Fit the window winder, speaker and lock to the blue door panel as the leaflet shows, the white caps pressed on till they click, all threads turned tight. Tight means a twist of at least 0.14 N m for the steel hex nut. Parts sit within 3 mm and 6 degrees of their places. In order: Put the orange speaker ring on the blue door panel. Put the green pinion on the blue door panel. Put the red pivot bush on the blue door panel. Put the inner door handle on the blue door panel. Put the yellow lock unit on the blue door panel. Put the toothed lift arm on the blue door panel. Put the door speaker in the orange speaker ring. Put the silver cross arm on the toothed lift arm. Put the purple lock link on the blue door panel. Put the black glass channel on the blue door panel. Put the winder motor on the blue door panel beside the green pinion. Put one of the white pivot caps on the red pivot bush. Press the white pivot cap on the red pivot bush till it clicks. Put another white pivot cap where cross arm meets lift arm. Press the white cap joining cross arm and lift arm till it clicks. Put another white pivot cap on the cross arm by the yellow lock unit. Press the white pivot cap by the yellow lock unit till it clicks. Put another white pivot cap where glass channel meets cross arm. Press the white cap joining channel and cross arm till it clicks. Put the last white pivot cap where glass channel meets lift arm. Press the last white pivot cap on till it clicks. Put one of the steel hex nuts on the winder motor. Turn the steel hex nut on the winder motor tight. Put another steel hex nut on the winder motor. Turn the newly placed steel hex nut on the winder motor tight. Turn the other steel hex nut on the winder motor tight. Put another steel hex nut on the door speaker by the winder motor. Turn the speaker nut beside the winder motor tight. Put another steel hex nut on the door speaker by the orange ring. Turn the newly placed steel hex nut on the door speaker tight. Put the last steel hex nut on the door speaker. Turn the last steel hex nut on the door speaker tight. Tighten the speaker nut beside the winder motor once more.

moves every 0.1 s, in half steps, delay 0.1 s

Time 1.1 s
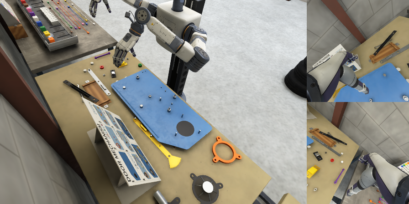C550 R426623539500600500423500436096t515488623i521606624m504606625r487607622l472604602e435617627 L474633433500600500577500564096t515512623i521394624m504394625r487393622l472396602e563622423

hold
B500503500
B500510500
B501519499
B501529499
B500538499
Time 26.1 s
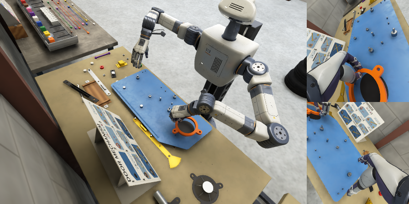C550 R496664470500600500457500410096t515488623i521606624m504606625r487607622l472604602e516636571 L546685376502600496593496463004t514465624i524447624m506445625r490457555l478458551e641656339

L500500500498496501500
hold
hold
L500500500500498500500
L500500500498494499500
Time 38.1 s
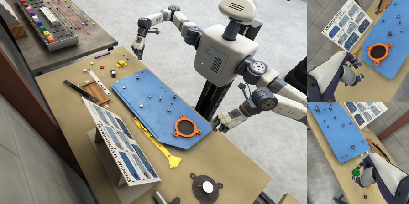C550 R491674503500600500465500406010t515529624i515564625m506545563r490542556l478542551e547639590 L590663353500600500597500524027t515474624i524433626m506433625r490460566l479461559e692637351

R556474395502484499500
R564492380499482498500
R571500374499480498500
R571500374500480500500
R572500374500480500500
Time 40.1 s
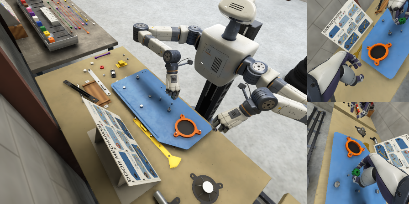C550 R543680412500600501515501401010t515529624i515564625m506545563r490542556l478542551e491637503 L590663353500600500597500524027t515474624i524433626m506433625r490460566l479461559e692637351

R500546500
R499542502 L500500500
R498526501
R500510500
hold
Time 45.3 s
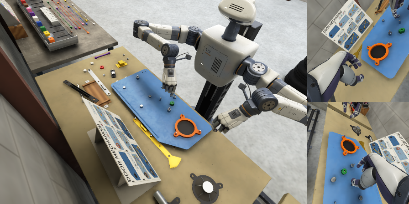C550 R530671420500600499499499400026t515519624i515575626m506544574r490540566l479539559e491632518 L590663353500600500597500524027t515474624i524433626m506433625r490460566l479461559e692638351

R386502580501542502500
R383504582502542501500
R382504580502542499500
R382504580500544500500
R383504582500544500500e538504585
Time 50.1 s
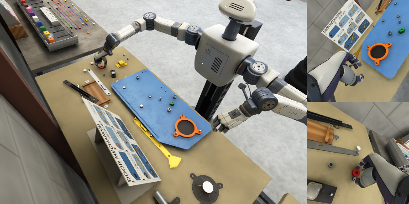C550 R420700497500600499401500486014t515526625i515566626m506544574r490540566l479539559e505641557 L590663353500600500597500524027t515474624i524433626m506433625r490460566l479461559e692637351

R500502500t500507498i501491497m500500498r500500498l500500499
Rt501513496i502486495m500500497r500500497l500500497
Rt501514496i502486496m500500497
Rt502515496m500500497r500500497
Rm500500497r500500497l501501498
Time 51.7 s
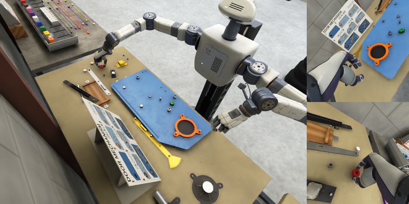C550 R420696497500600500401500486012t515527624i515564625m507545563r490542557l478541551e505640558 L590663353500600500597500524027t515474624i524433626m506433625r490460566l479461559e692637351

R505398496r499501499
R515390489
R541410471
R568440450
R592472430e502488501
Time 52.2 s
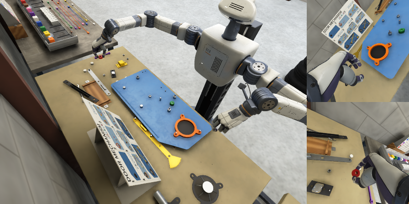C550 R425673493500600499401500486012t515527624i515564625m507545563r490543556l478541551e505636558 L590663353500600500597500524027t515474624i524433626m506433625r490460566l479461559e692637351

R607488418e499490498
R616498413e492492488
R618502412
R615502411
R615502411
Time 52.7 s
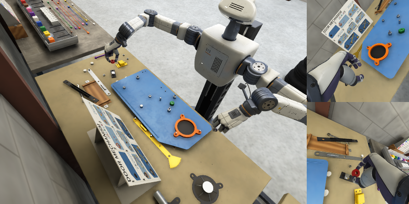C550 R452671473499600499401499486012t515527624i515564625m507545563r490543556l478541551e503635555 L590663353500600500597500524027t515474624i524433626m506433625r490460566l479461559e692637351

R615500411
R616500413e465488427
R618500412499500498500e465482410
R618500412e465484398
R615500411e468484386
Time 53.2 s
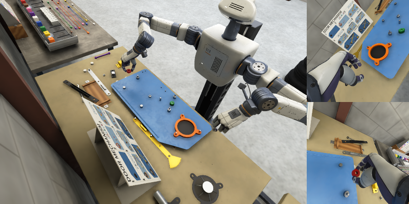C550 R483671449500600499401500486012t515527624i515564625m507545563r490543556l478541551e494632535 L590663353500600500597500524027t515474624i524433626m506433625r490460566l479461559e692637351

R615500411e474480374
R617500410e487456362
R616498413e504422363
R614498415e524396365
R606500422e541394373
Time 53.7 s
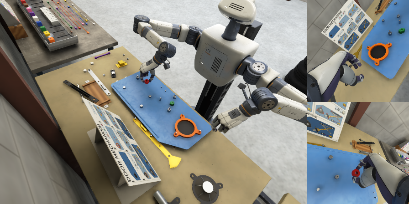C550 R512671428500600499401500486012t515527624i515564625m507545563r490543556l478541551e493618503 L589663353500600500597500524027t515474624i524433626m506433625r490460566l479461559e692637351

R580510440e537432401
R551518462e523476432
R527528479e509506460
R514536490
R506542494
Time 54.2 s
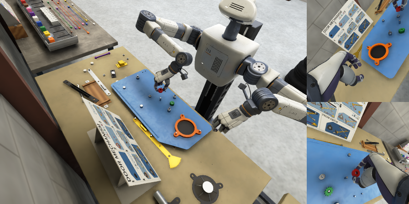C550 R524675419500600499401500486012t515527624i515564625m507545563r490543556l478541551e498611486 L590663353500600500597500524027t515474624i524433626m506433625r490460566l479461559e692637351

R503544497
R502546499
R498540501
R498526501
hold
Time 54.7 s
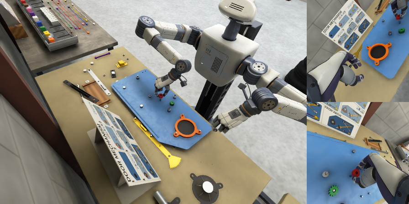C550 R524686418500600499401500486012t515527624i515564625m507545563r490543556l478541551e497617483 L589663353500600500597500524027t515474624i524433626m506433625r490460566l479461559e692637351

hold
hold
R503504503499500502500
R506508505499498502500
hold
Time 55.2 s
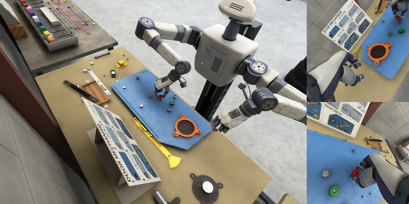C550 R525687418499600499401499485012t515527624i515564625m507545563r490543556l478541551e497617483 L590663353500600500597500524027t515474624i524433626m506433625r490460566l479461559e692637351

hold
R500500500
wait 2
R500504500
R500510500500502500500
R500514500
R500518500
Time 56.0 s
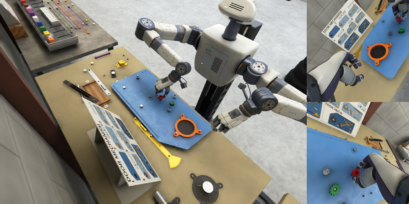C550 R525689419499600499401499486012t515527624i515564625m507545563r490543556l478541551e497618482 L590663353500600500597500524027t515474624i524433626m506433625r490460566l479461559e692637351

R500520500
R500522500e499506496
R500522500e499508496
R500522500t503514496e499508496
hold
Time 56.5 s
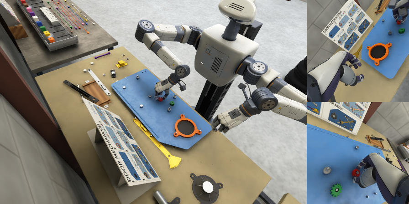C550 R525694419499600499401499486012t515527624i515564625m507545563r490543556l478541551e497621481 L590663353500600500597500524027t515474624i524433626m506433625r490460566l479461559e692637351

R500506500
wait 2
Rt501507498i501493498
Rt501500500i500499500
Rt500498500i500502500
Rt500496500i500504500
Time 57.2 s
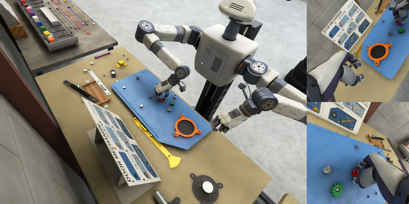C550 R525694419499600499401499486015t515525624i515566625m507545563r490543556l478541551e497621481 L590663353500600500597500524027t515474624i524433626m506433625r490460566l479461559e692637351

Rt500493500i500509500m500500502r500499502l500499502
Rt500492500i500510500m500499506r501497503l500499504
Rt500492500i500510500r500498506l500499503
Rt500494500m499500506r500499504l501499505
Rm499500506r500500503l501499504
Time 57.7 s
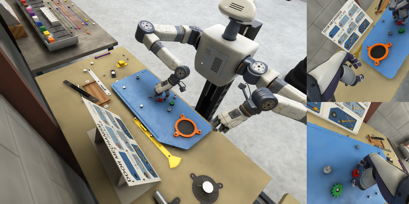C550 R525694419499600499401499486029t515517624i515577625m507544569r490540561l478540555e497621481 L590663353500600500597500524027t515474624i524433626m506433625r490460566l479461559e692637351

Rt500504500i500498500m500499505r500500505l501499504
Rt501512499i501490499m500499502r500500502l500500501
Rt502521497i502482497m500500497r500501499l500500498
R500492500t502524495i503478495m500500497r500500497l501500497
R500478500t499493501i499506501m500500502r500500502l500500501
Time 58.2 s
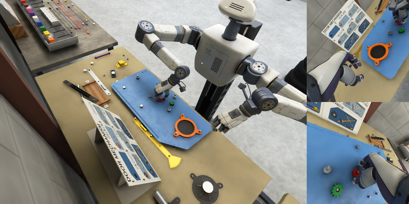C550 R525694419499600499401499486011t516529623i516566624m506544570r490540563l479539557e497621481 L590663353500600500597500524027t515474624i524433626m506433625r490460566l479461559e692637351

R499456498t499489502i498510502m500500502r500500502l500500502
R500438500t499487502i498511502m500500502r500500502
R500426500t500494501i499504501m500500502r500500502l500500501
R500420500t500499500e508452519
R500428500t500502499i500498499m500500501r500500501
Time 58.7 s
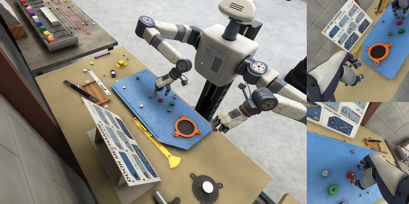C550 R525677419499600499401499486027t515518625i515576626m506543574r490540566l478539559e498613484 L590663353500600500597500524027t515474624i524433626m506433625r490460566l479461559e692637351

R500442500l501500501
R500466500t500501500
hold
hold
R500500500
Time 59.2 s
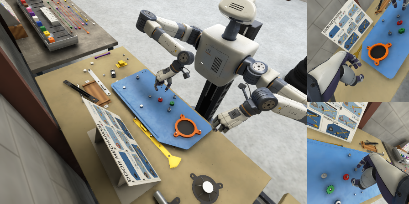C550 R525671419499600499401499486025t515519625i515574625m506543574r490540566l479539560e499609486 L590663353500600500597500524027t515474624i524433626m506433625r490460566l479461559e692637351

hold
B500500499
B500497492
B500491478
B500484461
B501479447
B502475437
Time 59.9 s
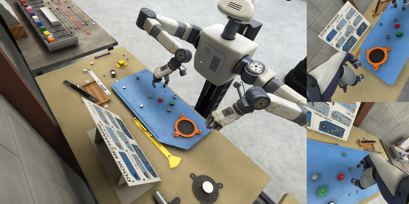C550 R516671434499600499400499496025t515519625i515574625m506543574r490540566l479539560e497609504 L573663361500600500599500514027t515474624i524433626m506433625r490460566l479461559e675637349

B502472431
B504471428
B506473431
B506477439
B506481448
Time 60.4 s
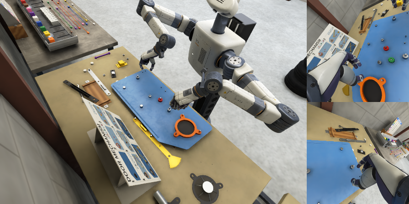C550 R499671470499600499402499519025t515519625i515574625m506543574r490540566l479539560e497609546 L538663387501600500600499490027t515474624i524433626m506433625r490460566l479461559e631637351

B505486461
B503492477
hold
hold
hold
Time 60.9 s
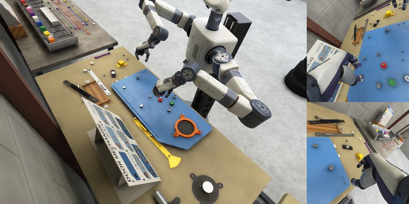C550 R494671485499600499404499529025t515519625i515574625m506543574r490540566l479539560e499609558 L525663398500600500598500481027t515474624i524433626m506433625r490460566l479461559e618637353

hold
hold
hold
hold
hold
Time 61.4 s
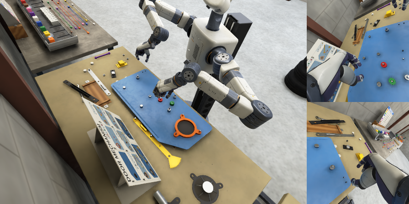C550 R494671485499600499404499529025t515519625i515574625m506543574r490540566l479539560e499609557 L525663398500600500598500481027t515474624i524433626m506433625r490460566l479461559e618637353

R495498497503488503500t500505500i500496501
R491496497506476505500
R483494493509460508500i500495500
R478490490510448512500t501507499i501493499m500500499r500500499l500500499
R474490489513438515500t500501500i500498500m500501500r499500500l500499500
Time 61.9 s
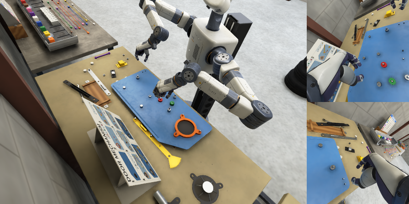C550 R491670484493600503400493505017t515525624i515569625m506543574r490540566l479539560e500608560 L525663398500600500598500481027t515474624i524433626m506433625r490460566l479461559e618637353

R474490489513434515500r499500500l500499500e511494545
R472490490513434515500m500500501r500500501l500500501e513496548
R472488490513432515500e514502552
R472490492513432515500e513510557
R472488492511432515500e515512558
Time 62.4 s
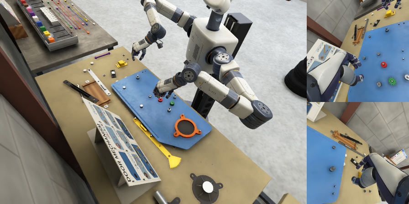C550 R485668481479598507412485454017t515524625i515569626m506543574r490540567l479539560e503608572 L525663398500600500598500481027t515474624i524433626m506433625r490460566l479461559e618637353

R472488492508432512500r500500499l500500499e517514557
R472490492507430508500
R470490492504430505500
R469490493501430502500
R469490493500434500500
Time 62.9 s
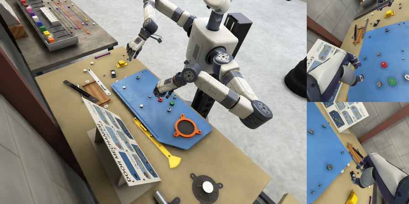C550 R478665479470595498454483413017t515524625i515569626m506543574r490540566l478539559e507612585 L525663398500600500598500481027t515474624i524433626m506433625r490460566l479461559e618637353

R471490494500438500500
R470490492498440501500e492540507
R470488492498438501500e480568498
R471490494498436501500e472586483
R473492494497436503500
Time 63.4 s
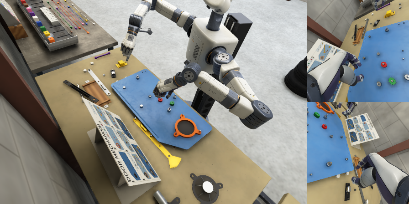C550 R470662476476595481510483402017t515524625i515569626m506543574r490540566l478539559e504624586 L525663398500600500598500481027t515474624i524433626m506433625r490460566l479461559e618637353

R482494495490444507500
R502496501474464516500
R521500508457486523500
R534504517446502529500
R541506517442508530500
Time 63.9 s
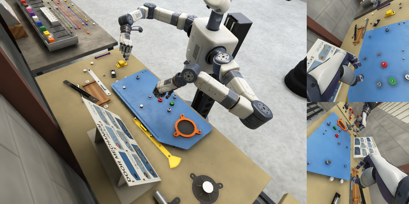C550 R470661476472585456537468413017t515524625i515569626m506543574r490540566l478539559e507640592 L525663398500600500598500481027t515474624i524433626m506433625r490460566l479461559e618637353

R541508513442512530500
R538510509444512528500
R531508507453510523500
R527508506460508519500
R525508505463506517500e552614501
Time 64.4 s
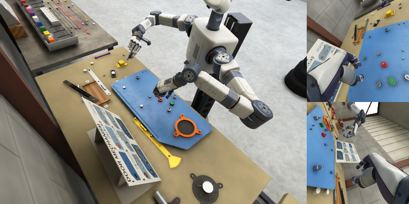C550 R478661478451550429541441430017t515524625i515569626m506543574r490540566l478539559e521662604 L525663398500600500598500481027t515474624i524433626m506433625r490460566l479461559e618637353

R524514503465506517500e560630486
R520524502471506515500e570636470
R514534504476506511500e573624463
R507540504485504507500e563594466
R505546503491502505500e550568472
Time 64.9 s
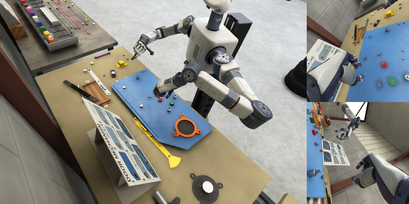C550 R482666479442524422545430445017t515524625i515569626m506543574r490540566l478539559e536691598 L525663398500600500598500481027t515474624i524433626m506433625r490460566l479461559e618637353

R502552499e542552475
R502558499e539544478
R500558500e537536478
R500556500e534532481
R500550500e528526483
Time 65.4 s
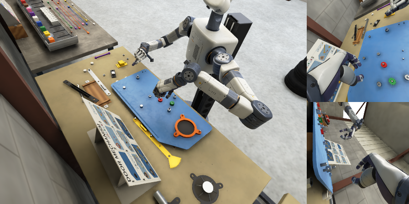C550 R483678479442522422546430446017t515524625i515569626m506543574r490540566l478539559e546702593 L525663398500600500598500481027t515474624i524433626m506433625r490460566l479461559e618637353

R500534500e517518488
R500516500e509506495
Re502500499
hold
hold
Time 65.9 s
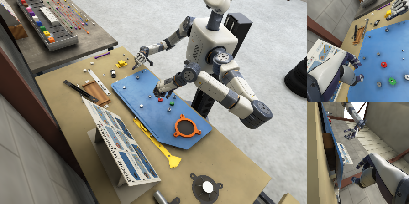C550 R483684479442522422546430446017t515524625i515569626m506543574r490540566l478539559e549704591 L525663398500600500598500481027t515474624i524433626m506433625r490460566l479461559e618637353

R509482487
R519468473
R535464456
R547476442499500498500e469490493
R555486433e466492485
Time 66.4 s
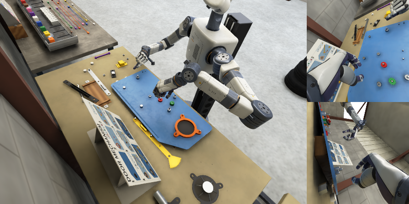C550 R489678471442522422546429446017t515524625i515569626m506543574r490540566l478539559e544702591 L525663398500600500598500481027t515474624i524433626m506433625r490460566l479461559e618637353

R558494428e462494478
R559498426e458492471
R558502428
R556510431
R550522439
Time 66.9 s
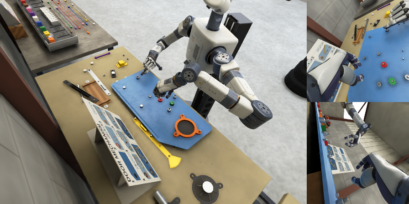C550 R503678453442522422545429446017t515524625i515569626m506543574r490540566l478539559e533699584 L525663398500600500598500481027t515474624i524433626m506433625r490460566l479461559e618637353

R538530453e507528460
R524530470e528536469
R512522486e526526482
Re511510495
hold
